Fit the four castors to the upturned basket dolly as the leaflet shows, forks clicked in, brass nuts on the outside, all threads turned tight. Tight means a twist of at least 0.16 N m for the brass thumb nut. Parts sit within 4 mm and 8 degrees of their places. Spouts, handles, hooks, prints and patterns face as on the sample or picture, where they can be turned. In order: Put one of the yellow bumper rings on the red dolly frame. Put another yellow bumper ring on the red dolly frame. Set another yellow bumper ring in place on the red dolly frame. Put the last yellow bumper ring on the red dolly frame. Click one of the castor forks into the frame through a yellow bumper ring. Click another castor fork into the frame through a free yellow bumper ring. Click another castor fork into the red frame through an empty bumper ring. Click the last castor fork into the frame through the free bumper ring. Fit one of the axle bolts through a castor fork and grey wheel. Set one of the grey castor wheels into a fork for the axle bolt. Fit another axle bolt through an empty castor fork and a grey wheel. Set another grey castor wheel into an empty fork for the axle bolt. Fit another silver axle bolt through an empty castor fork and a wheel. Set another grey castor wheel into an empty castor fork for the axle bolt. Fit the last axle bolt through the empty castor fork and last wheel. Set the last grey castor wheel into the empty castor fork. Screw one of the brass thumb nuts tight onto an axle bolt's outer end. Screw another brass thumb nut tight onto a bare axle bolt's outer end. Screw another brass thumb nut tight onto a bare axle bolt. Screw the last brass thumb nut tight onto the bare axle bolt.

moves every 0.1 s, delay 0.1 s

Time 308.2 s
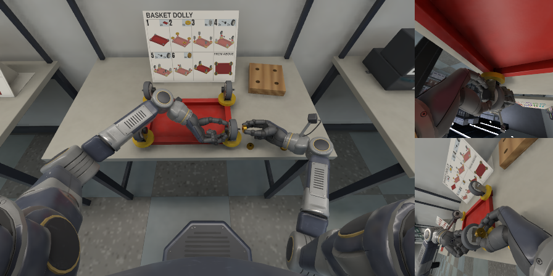C557 R537628341400499497497538592019t515528625i523562626m506561626r490543556l478542551e564631245 L516628341600500503498413550031t515477624i524431625m507430625r490460566l479461559e415603292 E500557

Lt500495500i500504500m500504500
Li500505500m500505500
L501499500t500495500i500505500m500505500
Lt500495500i500506500m500505500
Lt500501500i500506500m500505500
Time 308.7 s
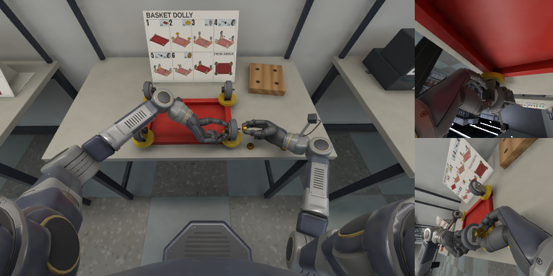C557 R537628341400499497497538592019t515528625i523562626m506561626r490543556l478542551e565631245 L516628341600500503499413550023t515473624i524434626m507435625r490460566l479461559e415603292 E500557

Lt500501500i500507500m500503500
Lm500500499
Lt501490498i499504498m499503498r500500499
Lt502483496i498506497m499506497r500500497l500500498
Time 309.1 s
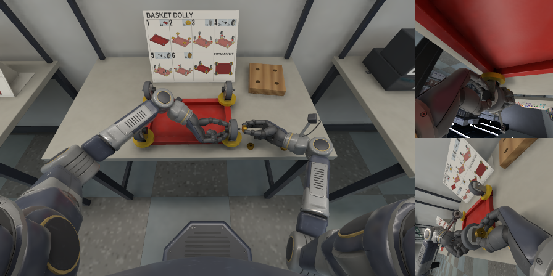C557 R537628341400499497497538592019t515528625i523562626m506561626r490543556l478542551e565631245 L516628341600501503499413550022t515474625i524437627m507437626r490460566l479461559e415603292 E500557

Lt502479494i498509496m499508497
Lt502482495i498510497r500500497l501500497
Lm500508497r500500497
Li498511497l501499497
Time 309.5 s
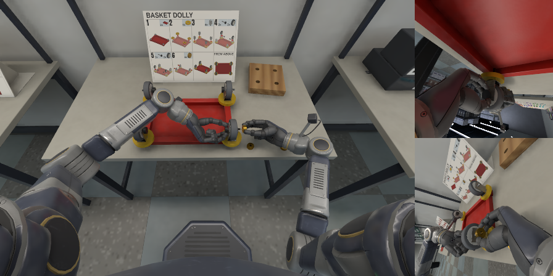C557 R537628341400499497497538592019t515528625i523562626m506561626r490543556l478542551e565631245 L516628341600500503499413550018t515470624i524437626m506437625r490460563l479461557e415603292 E500557

Lr500500497
hold
Lr499500497l500500498
hold
hold
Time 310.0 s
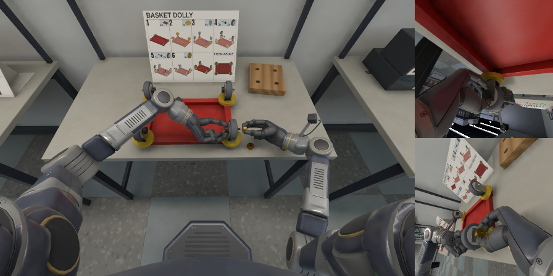C557 R537628341400499497497538592019t515528625i523562626m506561626r490543556l478542551e565631245 L516628341600500503499413550018t515470624i524437626m506437625r490460559l479460553e415603292 E500557

Lt501483495r500499498l500499498
hold
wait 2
R499499499 Lr500498499l500499499
R498499498
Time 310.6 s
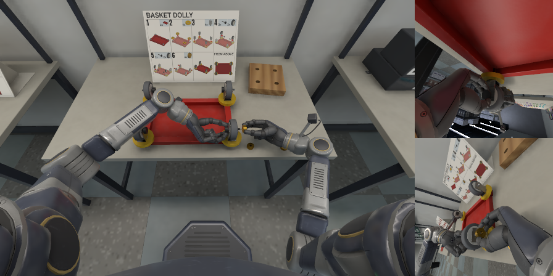C557 R537628341400499497497538592019t515528625i523562626m506561626r490543556l478542551e565631245 L516628341600500503499413550018t514470624i524437626m506437625r490459557l479459551e415603292 E500557

R496499498500501500500
R495499498
R494499499
R494500499
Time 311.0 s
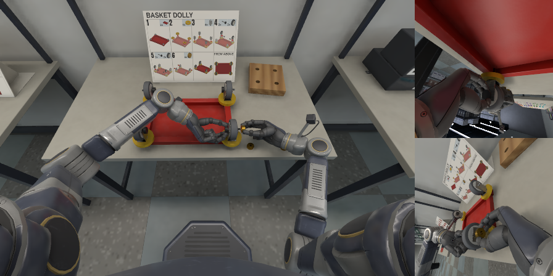C557 R536628341400499498497538592019t515528625i523562626m506561626r490543556l478542551e563631244 L516628341600500503499413550018t514470624i524437626m506437625r490457556l478458550e415603292 E500557

R495500499
R495499499
R496499499
hold
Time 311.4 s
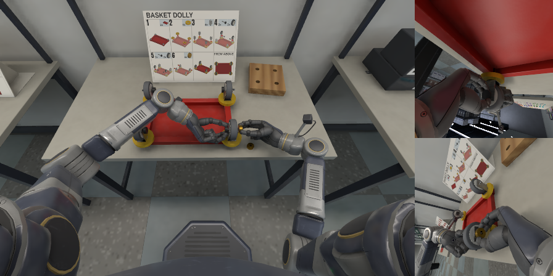C557 R533628341400499498498538592019t515528625i523562626m506561626r490543556l478542551e562631244 L516628341600500503499413550018t514470624i524437626m506437625r490457556l478458550e415603292 E500557

R499499498
hold
hold
hold
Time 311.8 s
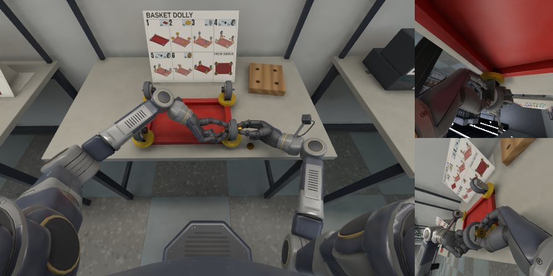C557 R533628341400499498498538592019t515528625i523562626m506561625r490543556l478542551e561631243 L516628341600500503499413550018t514470624i524437626m506437625r490457556l478458550e415603292 E500557

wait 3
R500499499491500500500 L501499499508500500500
R500499499480500500500 L501499499518500500500
R499499499470499499500e525495513 L501499499528500501500e489504487
R499499499462499499500 L501499499535500501500
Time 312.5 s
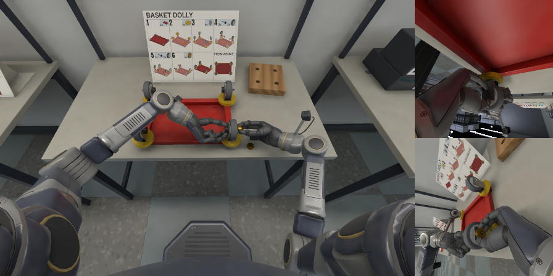C557 R533628341400499498498551586019t514528625i523562626m506561626r490543556l478542551e564631245 L516628341600500503499408539018t514470624i524437626m506437625r490457556l478458550e414604290 E500557

R500499499458500499500 L502499499538500501500m500507498e488510479
R499500499457500499500 L501499499539499501500
R499499499457500499500e535480536 L501498499539500501500
R500499499458500500500 L502498499538500501500e497514474
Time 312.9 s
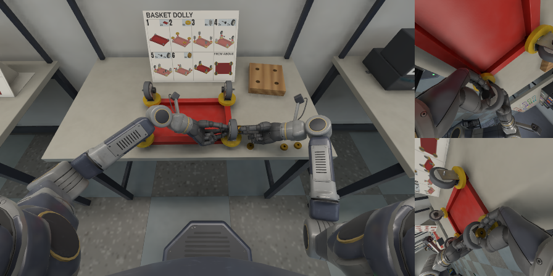C557 R532628341400500498499591541019t514528625i523562626m506561625r490543556l478542551e578627255 L516628341600500503501401485018t514470624i524437626m506438625r490457556l478458550e409608281 E500557

R500499500465500500500 L502499499531500501500
R499499500475500500500 L501498498521500500500t501487496i499508498m500505498
R499499499487500500500 L501498498501500500500t500495499i500503499m500502499
R500499499 L502499499481500499500t500501500i500499500m500499500e501491516
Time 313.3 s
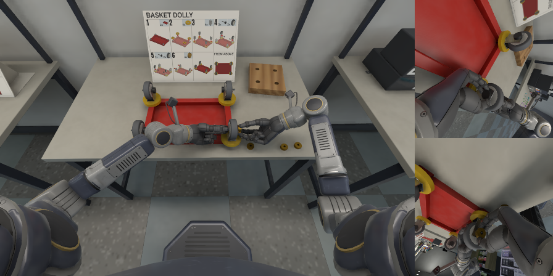C557 R532628341400499498499600491019t514528625i523562626m506561626r490543556l478542551e587619268 L516628341600500503502418443018t514470624i524437626m506437625r490457556l478458550e408613271 E500557

L501501499464500499500t500502500i500498500m500498500
L501501499453500498500t501503500i499496500m500497500e506481536
R501500499 L501500499449500498500t501503500i500496500m500497500
R501499500500500500500 L501499499448501498500t501503500i500496500
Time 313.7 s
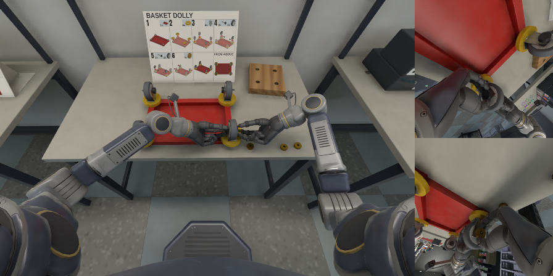C557 R532628341400499498499599487019t515528625i523562626m506561625r490543556l478542551e587619269 L516628341600500504501401486023t513473625i524435626m506435625r490457556l478458550e409608281 E500557

R502499499 L501499498448501498500i500497500e520486531
L501498498450500498500t501494500i500504500m500504500r500503510l501503509
R501499499 L501498499459500498500i500505500m500505500
L501499499472501499500i500505500m500505500
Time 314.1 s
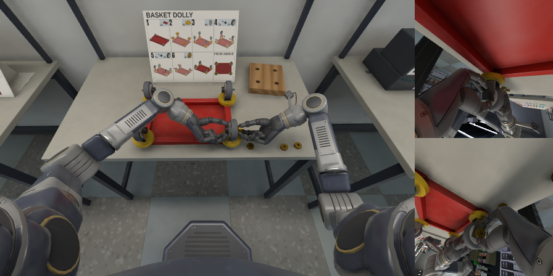C557 R533628341400499498500599487019t515528625i523562626m506561625r490543556l478542551e587619269 L516628341600500504498420559027t514475625i524433625m506433625r490458557l478459552e416602294 E500557

L501499499496500500500t500499500i500506500m500501500
L501500498518500500500t502494499i499503499m500503499e490500494
L501500499536500501500t502487497i499505498m500505498r500499498l500499498
L501500500547500502500t502480494i499507497m500508497r500500497l500500497
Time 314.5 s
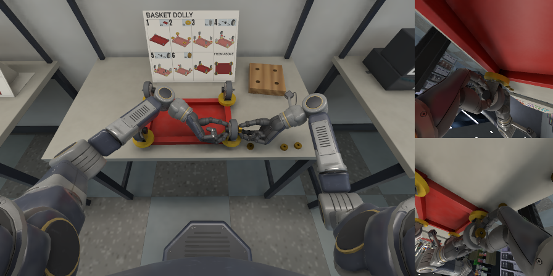C557 R533628341400499498500599487019t515528625i523562626m506561625r490543556l478542551e587619269 L516628340600500503498427568021t515472625i524437626m506436626r490460566l479461559e418602295 E500557

L501500499552500501500t500486496i499506498m500505498l501500497e480511474
L501500499553499501500t500485495i499507498m500505498r500500497l501500498
L501499500552499502500t500484495i499508498m500506498r500500497l501499498
L501498500550500502500t500482494m500506497l500500498e493518467
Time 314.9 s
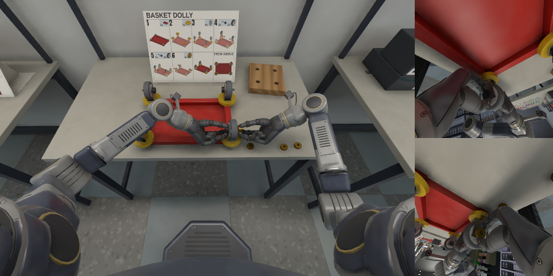C557 R533628341400499498500599487019t514528625i523562626m506561625r490543556l478542551e587619269 L516628341600500503500400501019t516471625i523437625m506437625r490460562l479461556e410606284 E500557

L501498500542500501500m500507497r500500497l500500498
L501498499531500500500i499509497l500500498e500512477
L501498499517500500500r500499497l500499498
hold
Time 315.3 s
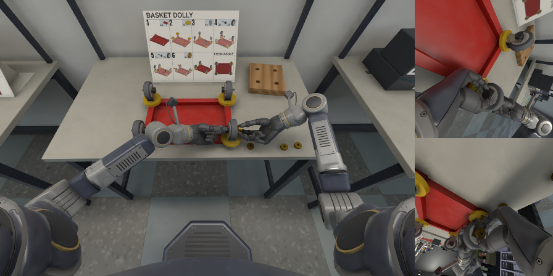C557 R533628341400499498500599487019t514528625i523562626m506561626r490543556l478542551e587619269 L516628341600500503502418443018t515470624i524436625m506437625r491460559l479460554e408613271 E500557

hold
Rt504519495i498487496m500492496 Lr499499499l500499499
hold
hold
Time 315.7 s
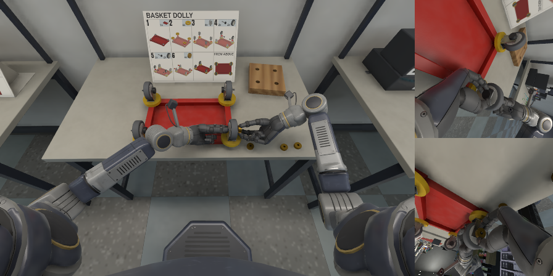C557 R533628341400499498500599487019t514528625i523562626m506561625r490543556l478542551e587619269 L516628341600500503502421439018t515470624i524436625m506437625r490459557l479459552e408614270 E500557

Lr500499499l500499499
hold
hold
hold
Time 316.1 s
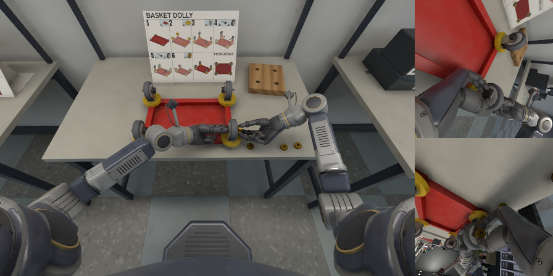C557 R533628341400499498499599487019t514527625i523562626m507561625r490543556l478542551e587619269 L516628341600500503502421439018t515470624i524436625m506437625r490458556l478458551e408614270 E500557

R499499499500499500500
R498498500502498499500t504515497i499491497m499495498 L500500499498500500500
R499498500511499500500t501505499i500497499m500498499 L500500499489500499500
R499499499523500501500t500499500i500501500m500501500 L500500499477500499500
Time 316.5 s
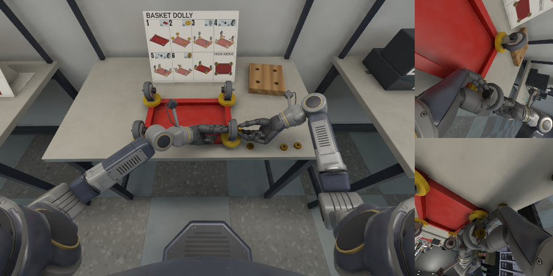C557 R533628341400500497500599488019t514527625i524562626m507561625r490543556l478542551e587619269 L516628341600500503502420440018t515470624i524436625m506437625r490458556l478458551e408613270 E500557

R498499499537500502500t499498500i499502500m501502500 L500501499464500499500e501484530
R499499499547500502500t499497500i499503500m500503500 L500501499454500499500
R499499499551500502500t499496500i499503500m500504500 L500500499449500498500
R500499499551501502500t500497499i500505499m500505500r500498504l500499504 L500500499448501498500e516484533
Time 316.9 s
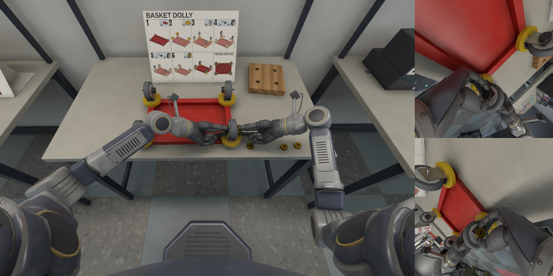C557 R532628341400499496498592538024t515525625i523565626m507564625r490543556l478542551e580626257 L516628341600500504501401486018t513470624i524437625m507437625r490458556l478458551e409608281 E500557

R500499499551501502500t500501499i501503499r500499503l500499503 L500500499449501498500
R500499499550500501500t501505499i501497499m500501500r500497510l501498508 L500500499451500498500
R499500499541500500500t501509499i500493499m499496499r500498507 L500500499459500499500
R500501499529501500500t500503500i500497500m500497500r500499506l501499505 L500500499472501499500t504483495i499508498m499508497r500499500e515494514
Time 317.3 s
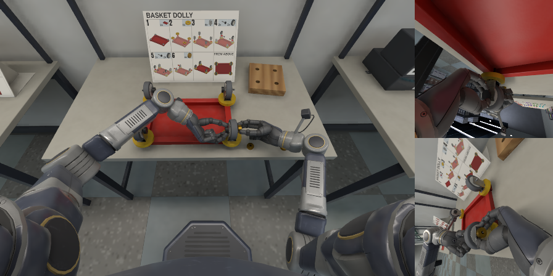C557 R532628341400499496496541591029t515524624i524568625m507568625r490541560l478540555e563631244 L516628341600500504498420559018t513470624i524437625m507437625r490458556l478458551e417603293 E500557

R500500498506500500500t500501500m500499500 L500500499496500499500
R499500498482500500500t500507498i499497499m500498499r500500499l500500499 L500500499518500501500
R499499498464499499500t501513497i499493498m500495498r500500497l500500497e520497508 L500500499536500502500
R500499499454499498500t502515496i499492498m499493498l501500497 L500500499547500502500
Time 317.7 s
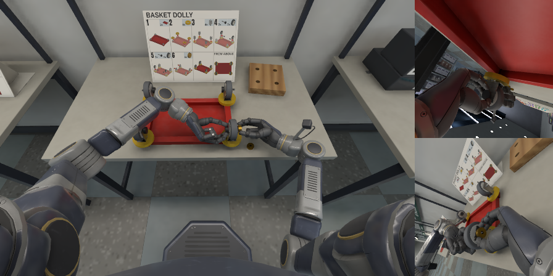C557 R532628341400500497497525597023t515527624i524566626m506566625r490540566l479539559e561631243 L516628341600500503497430572018t514470624i524437625m506437625r490457556l478458551e418602295 E500557

R501499499450500498500t503509498i499494499m500495499r500500497l501501497 L500500499551500501500e479510474
R500500500448500498500t503510497i499493498m500495498r500500497 L500500500552500502500
R500500500448500498500t503512497i499492498m500494498l500500498 L500500500551499502500t500484495i498507498m500505498
R500500500450500498500t503511497i499493498m500496498r500500497l500500498e536476543 L500499500549499501500t500482495e493519465
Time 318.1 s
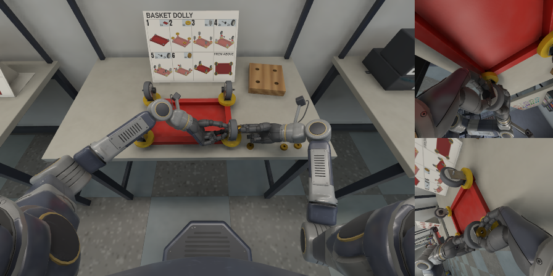C557 R532628341400499496498586551020t514529624i524564625m506564625r490540562l479540556e577628254 L516628341600500503500400501018t517471624i524437625m506438625r490457556l478458551e410606285 E500557

R501499500459500498500t503514496i499493498m499495498l500500498 L500499500541500501500t499483495
R501499500472500499500t502511497i499495498m500496498 L501498500528500501500t499482495i499508498m500506498
R500499500495500500500t501504499i500498499m500499499r500500501l500500501 L501498499505499500500t498488496i499506498m500504498
R500500499517500501500t500499500i500501500m500501500 L500499499483500499500e499491515
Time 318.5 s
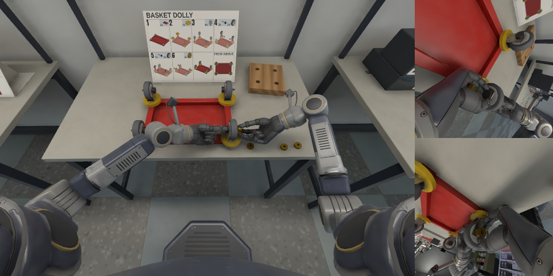C557 R532628341400500496500600493020t514529624i524564625m506564624r490540559l479540553e587619268 L516628341600500503502417444018t516470624i524436625m506437625r490457556l478458551e408613271 E500557

R501500498535500502500t500498500i500502500m500502500 L500500500464500499500t499487496i499507498m500506498
R500500499547500502500t499498500 L500501499453500499500t502487496e506480536
R500499499551501502500 L500501498449500498500t502485496
R500499499552501502500 L500500498448501498500t503483495i499507498m500507497
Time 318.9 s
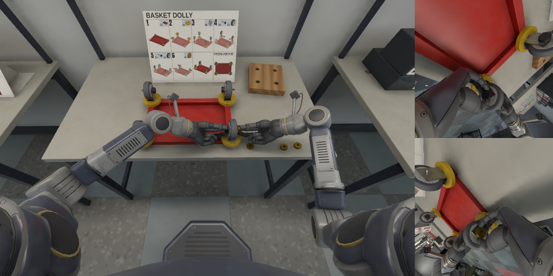C557 R532628341400499496498593538024t514526624i524566625m506566624r490540560l478540555e580626257 L516628341600500504501401486018t513471624i524437625m506437625r490457556l478458551e409608281 E500557

R500499499552500502500i500501500m500501500 L500500499448501498500t502482495e519486531
R499499499550500501500t501503501i500497501m500498501r500500506l500499505 L500500499451500498500
R500500499541501501500t501503500i500499500m500500501r500500505 L500500499460500498500
R500500499528501500500t502508498i499496499m500497499r500501502l501500502 L500500499472501499500
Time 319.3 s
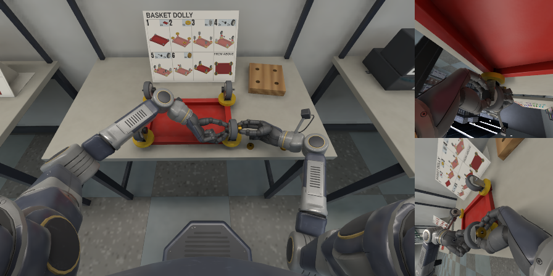C557 R532628341400499496496541591025t514527624i524567625m506566625r490540562l478540556e563631244 L516628341600500504498419559018t514470624i524437625m506437625r490457556l478458551e416602294 E500557

R500499498506500500500t502514496i499494498m500494498r500500497l501501498 L500500499495500500500
R500499498483500499500t501514496i499494498m500493497 L500500499518500501500e490500494
R500499499465499499500t500511497i499495499m500494498r500500497l501500498e520497508 L500500498536500501500
R500500499454499499500t500509498r500500497l500500498 L500500499546500502500
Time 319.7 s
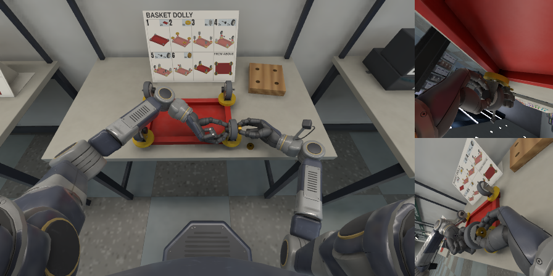C557 R532628341400499496496525597020t515530624i524565625m506565625r491540563l479540557e561631243 L516628341600500504497430572018t514470624i524437625m505437625r490457556l478458551e418602295 E500557

R500500499449500498500i499496499l500500498 L500500499550500502500e480510474
R500500499448500498500r499500497l500500498 L500500499552500502500
R500500499448500498500t501511497l500501498e544479541 L500500500552500502500e487517468
R500500499450500498500t501510497r500501498l500501498 L500500500549500502500
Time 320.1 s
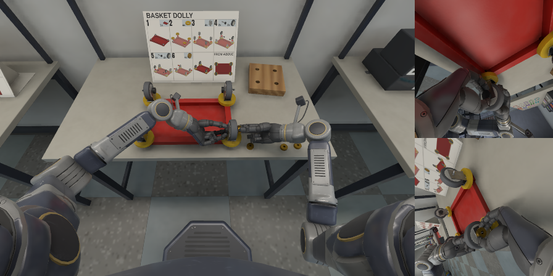C557 R532628341400499496498586551020t515529624i524564625m506565625r491540560l479540554e576628253 L516628341600500503500400501018t515470624i524437625m505438625r490457556l478458551e410606284 E500557

R500500499459500498500r500501498l500501498 L500499499541499501500e497516470
R500499500472500499500t501508498m500496499 L500498499528499501500i498508497
R500499499495500500500t500503500i500499500m500499500r500499500l500500501 L500499499505500500500t500485496i498507498m501505499
R500499499517500501500t500499500i500501500m500501500r500499501 L500500500482500499500t499488497i498507498m501504499
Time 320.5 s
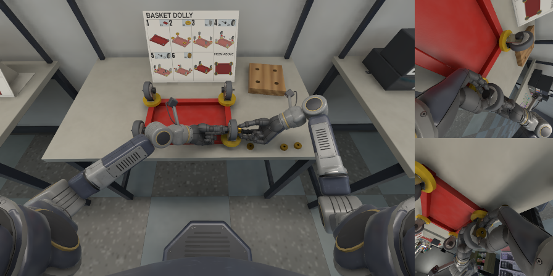C557 R532628341400500497500600493020t514529624i524564625m506565625r490541557l478541552e587619268 L516628341600500503502417444018t516470624i524437625m505437625r490457556l478458551e408613272 E500557

R500500499535500502500t500498500i500502500m500502500 L500500500464500499500e502485529
R500500499547500502500i500502500 L500501499454500499500t501488496i499506498m500505498
R500499499551500502500 L500501499449500498500t502486496i499506498m500506498e511482535
R500498499552500502500 L500500498448500498500t503484495i499507498
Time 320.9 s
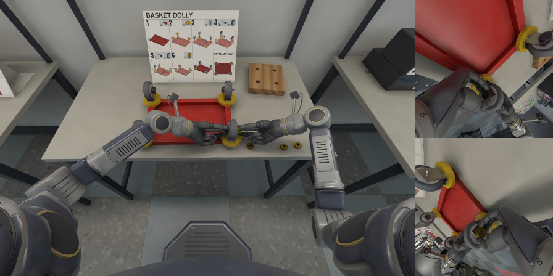C557 R532628341400499496498593538025t515527624i524566625m506567625r490540558l478541553e580626257 L516628341600500504501401486019t513471625i524437625m506437625r490457556l478458551e409608281 E500557

R500499499552501502500i500499500 L500500499449501498500t503482494
R500500499550501501500t500503500i500501500m500497500r500500508l501498506 L500500499451501498500t503481494i499507498m499507497e523490526
R500500499541501501500t501504500i500499500m500498500 L500500499459500498500
R500500499528500500500t501510498i499497499m500496498r500501504l501499503 L500500499472500499500t502482495i498508498
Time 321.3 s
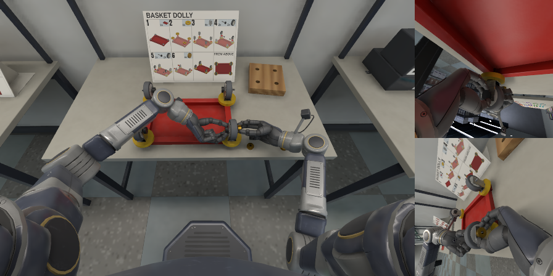C557 R532628341400499496496541591025t515527624i524567625m506567625r490540560l478540554e563631244 L516628341600500503498419559018t514470624i524437625m506437625r490457556l478458551e417602294 E500557

R500500499506500500500t501515495i499493498m500494497r500501498l500501498 L500500499495500500500
R500500498483500499500t500516495m500494497l501500497 L500500499518500501500
R500500499465500498500t499515495i499494499m499493498r500500497l501500498e520498508 L500500499536500501500e481503486
R500500499454499498500m499492498r500500497l500500498 L500500499546500501500
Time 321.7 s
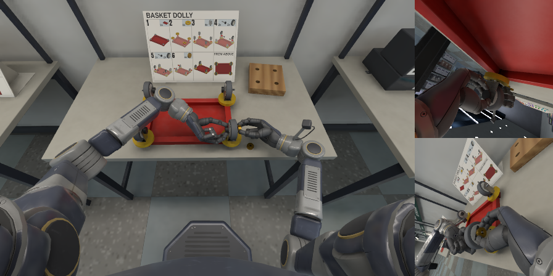C557 R532628341400500496496530595019t516531624i524565624m507566625r490540563l479540556e561631243 L516628341600500503498426568018t514470624i524437625m506437625r490457556l478458551e418602295 E500557

R500500499449500498500t500514496l500500498 L500501499551500502500e479510474
R500501500447500498500r500500497l500500498 L500500499552500502500
R500501499448500498500r500501497l500501498 L500500500551499502500e487516468
R500500499450500498500 L500499500549499502500
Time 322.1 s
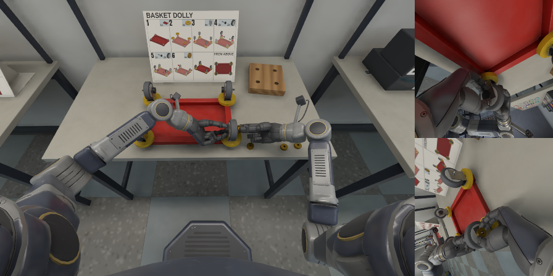C557 R532628341400500497498586551019t516530624i523564625m506565625r491540560l479539554e577627254 L516628341600500503500400501018t516471625i523437625m505438625r490457556l478458551e410606284 E500557

R500500499458500499500 L501499499541500502500
R500500499469499500500t500516495i500496499r499501499l500501498 L501498499530500501500e500512478
R500499498484499500500 L501498499517500500500
R500499498495500500500
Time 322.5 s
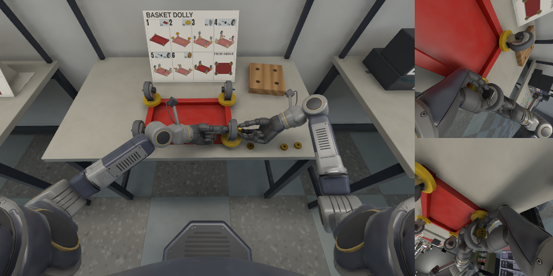C557 R532628341400500497500600492019t515530624i523563625m506565625r490541557l479541552e587619269 L516628341600500503502418443018t516470625i523436626m505438625r490457556l478458551e408613271 E500557

Rr500501499
Lt499483494i499510497m501506498
hold
hold
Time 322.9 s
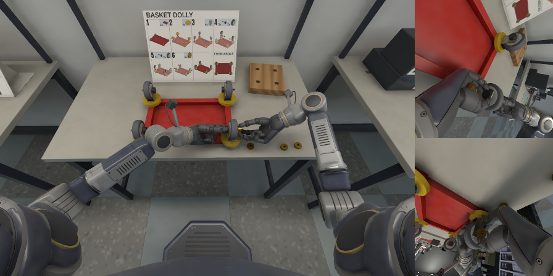C557 R532628341400500497501599487019t515530624i524563625m506565625r490542556l478541551e588618270 L516628341600500503502421439018t516470624i523436626m506438625r490457556l478458551e408613270 E500557

hold
hold
hold
R499500498502499501500t500511497i499497499m500494498 L501500499498500500500
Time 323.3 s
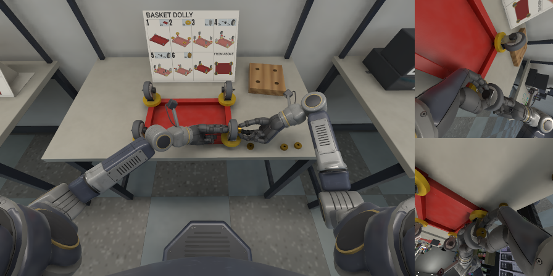C557 R532628341400500497501599487019t515530624i524563625m506565625r490542556l478541551e588618270 L516628341600500503502421439018t515470624i524437626m506437625r490457556l478458551e408614270 E500557

R499500498511499501500t500504499i500499500m500498499 L501500499488500500500
R500500498523500501500t500499500i500501500m500501500e494510479 L501500499476500499500e500489519
R500500498537500502500t499498500i500502500m500503500 L500501498464500498500
R499500498547500502500i500502500 L500501498454500498500e505481535
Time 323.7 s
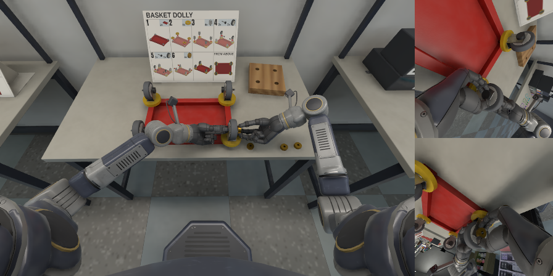C557 R532628341400500496500600504021t516528624i524564625m506565625r490542556l478541551e586621265 L516628341600500504502411454018t512470624i524438625m507436625r490457556l478458551e408612274 E500557

R499499499552501502500i500502500 L500501498449501499500
R500498500553501502500 L500500499448501498500t504482495i498507498
R500499500552501502500 L500500499448500498500e521487530
R500500499550500502500t500503500i500497500m500496500r500498510l501498509 L500500499450500498500
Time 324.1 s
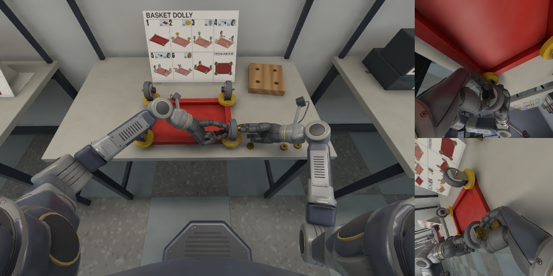C557 R532628341400499496497571570025t515527624i524567625m506568625r490542556l478541551e571630249 L516628341600500504499403525018t512471624i524438625m507437625r490457556l478458551e412604288 E500557

R501500499541501501500t501503500i500500501m500499500 L500500499459501498500
R501500499528501500500t501508499i499497500m500496499r500499506l500499506 L500500499472501499500
R500500498506500500500t501514496i499495498m500495497r500501498l500501498 L500500499496500500500
R499500498483500499500t500516495i499494498m500494497r500500497l501500497 L501500499518500500500e489500494
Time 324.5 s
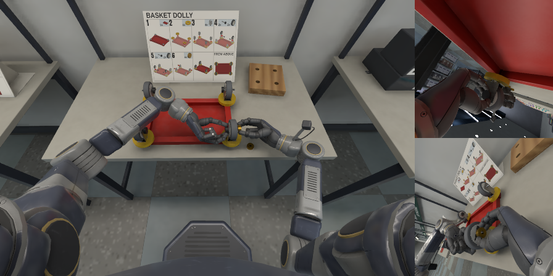C557 R532628341400500497497519598023t516528624i524566625m506566625r490540565l479539559e561631243 L516628341600500503498435576018t513470624i524437625m507436625r490457556l478458551e420602296 E500557

R499499499465499498500r500500497l501500498 L500500499536500501500
R500500500454499498500t500515496i499493499m499492498r500500497l500500498e534494516 L500500499547500502500
R500501500449500498500l500500498 L501500500551499502500
R501501499447500498500t501515496r500500497l500500498 L500500500551499502500e483514470
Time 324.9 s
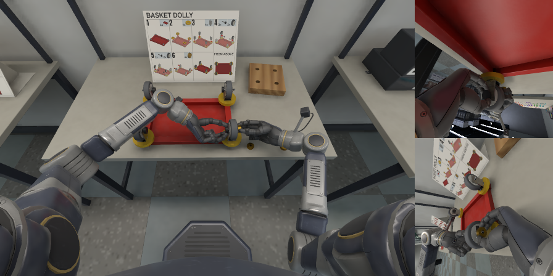C557 R532628341400500496496560580019t516530624i523564625m506566624r490541561l479540556e568630247 L516628341600500503499408539018t515471624i523437626m507437625r490457556l478458551e414603291 E500557

R500501499448500498500t502516495i499495498r500501497l500501498 L500500500551500502500
R500501499450500498500 L500500500550500502500e492518466
R500500499458499499500 L500499499541500501500
R500499499471499499500t500512497i500497500m500496499l500500499 L501498499528500501500
